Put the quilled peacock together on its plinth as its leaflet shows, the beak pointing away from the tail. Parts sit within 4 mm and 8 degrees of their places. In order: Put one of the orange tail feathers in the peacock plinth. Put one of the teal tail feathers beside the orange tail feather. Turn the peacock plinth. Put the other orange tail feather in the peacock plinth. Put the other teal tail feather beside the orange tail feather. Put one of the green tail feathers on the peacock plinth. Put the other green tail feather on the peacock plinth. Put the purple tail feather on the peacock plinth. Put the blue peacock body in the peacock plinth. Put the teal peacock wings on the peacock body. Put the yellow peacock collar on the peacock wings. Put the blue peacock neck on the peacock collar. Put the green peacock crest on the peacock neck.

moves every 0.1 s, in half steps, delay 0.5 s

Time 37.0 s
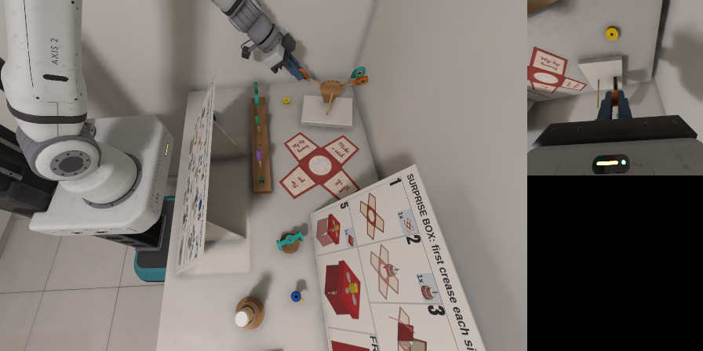C564 R520632400563577489516501599009e436518363

R510506498
R508504499
hold
R500500500
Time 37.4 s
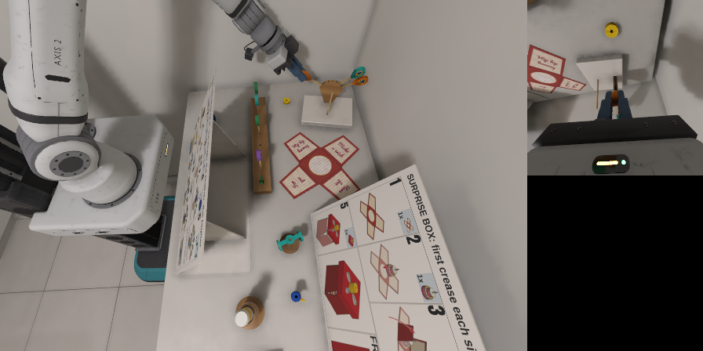C564 R522633399563577489516501599009e437519364

hold
hold
hold
hold
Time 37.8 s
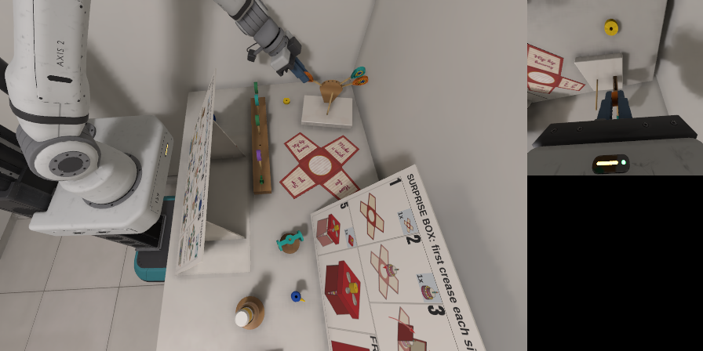C564 R524634399563577489516501599009e439520364

hold
R500498500500500500515
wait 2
R500500500
R498498500
R482484503
R464470504
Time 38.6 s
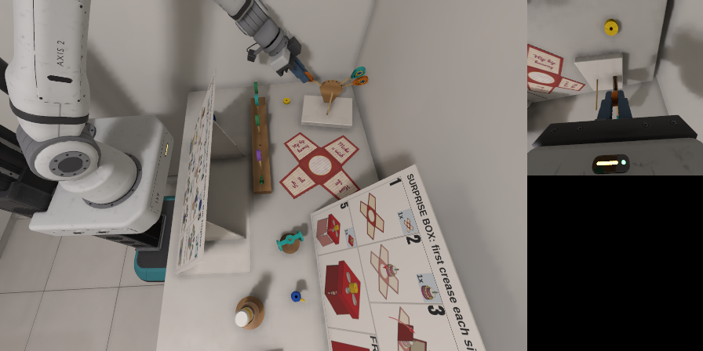C564 R524634399563577489516501599011e439520364

R452466503505508503500
R451474497508518509500
R460488491512528512500
R469498487515532514500
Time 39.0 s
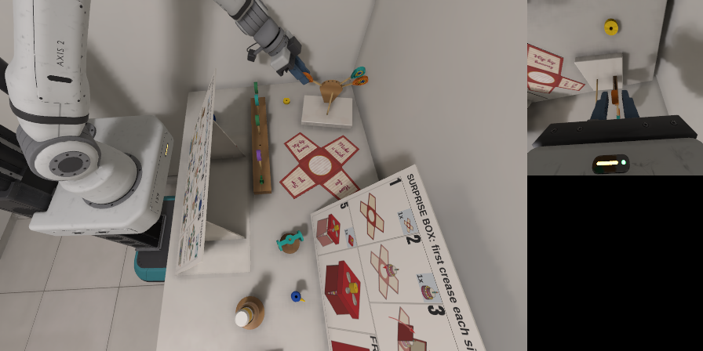C564 R523634399563577489516501599024e439520364

R473502486515532514500
R473502486515532514504
R471502485515532514500
R473500485515534514500
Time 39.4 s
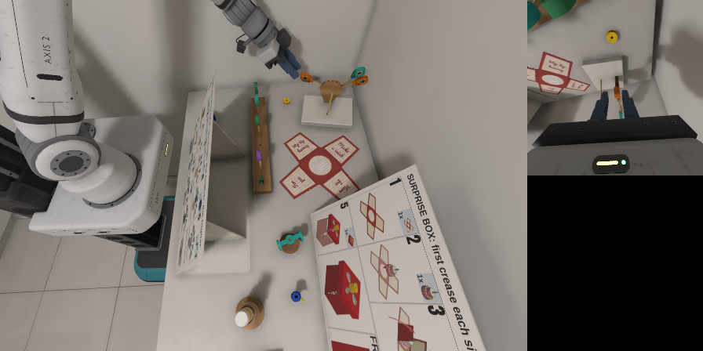C564 R515628399560579487522499598024e432515362

R473500486515534514500
R473500486513532514500
R471502487515532514500
R472502489515532514500
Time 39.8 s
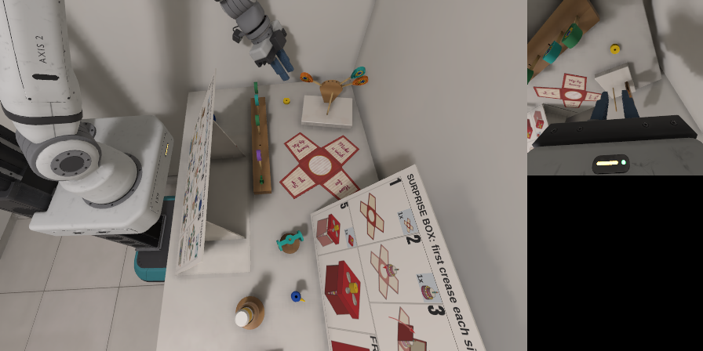C564 R509628397550585483544492589024e430513360

R472500489515532514500
R474500488515532514500
R473500486515534514500
R472500489515534514500
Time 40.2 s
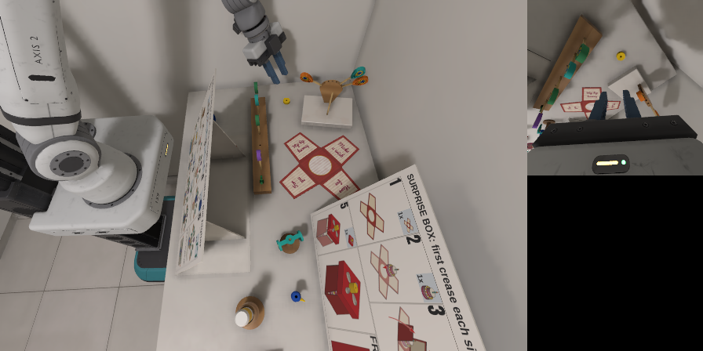C564 R503628394537591482565489575028e430512358

R472500489514532512500
R474500488514532512500
R474500488515532514500
R474502490515532514500
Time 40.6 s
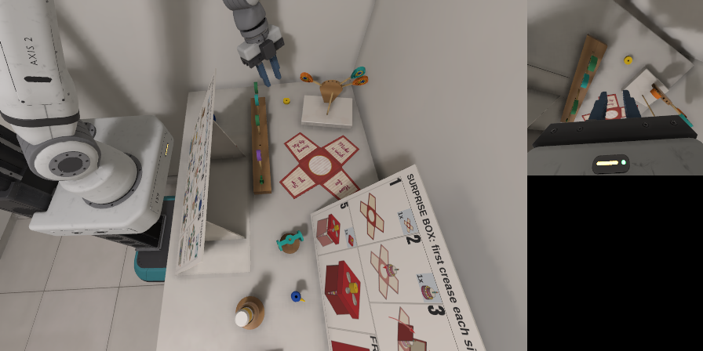C564 R497628391524596485581488557028e429510355

R474502490513530514500
R476504492512526512500
R482512493510522508500
R487516496507516507500
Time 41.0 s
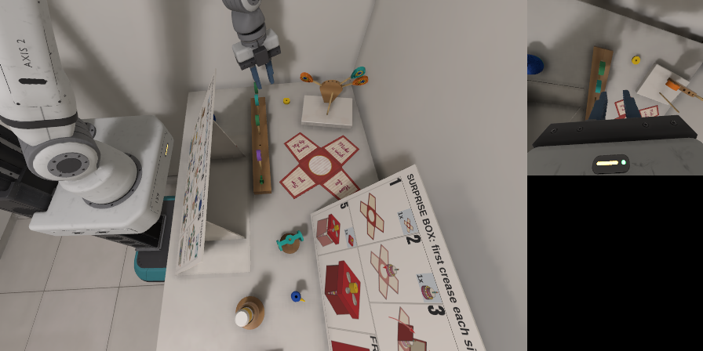C564 R492628389513599490593491535028e428509351

R493512497
R498504498502504502500
hold
hold
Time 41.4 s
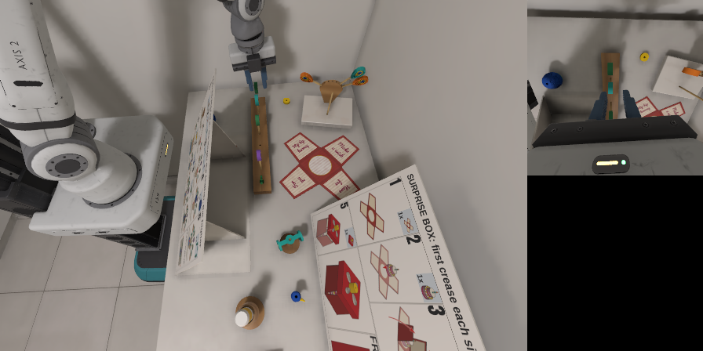C564 R487629387503600497599497515028e428508348

R500522500
R500544500
R500550500
R500538500500500500479
